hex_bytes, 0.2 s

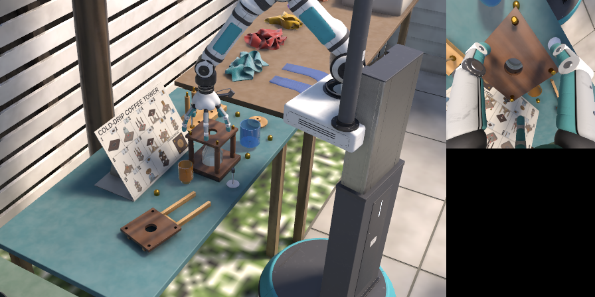R -58 1227 1835, 0 100 0, -58 0 -81, 158, tips 0 -87 147, 82 -27 147, 51 70 146, -51 70 147, -84 -27 146. Base. Camera 1438, 0 59 81, 100 0 0

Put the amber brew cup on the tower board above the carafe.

7F086B7D77FC80787D17B80080E7FC7B48177FB7D47C57FC8317BC7FB8478147FA800800800
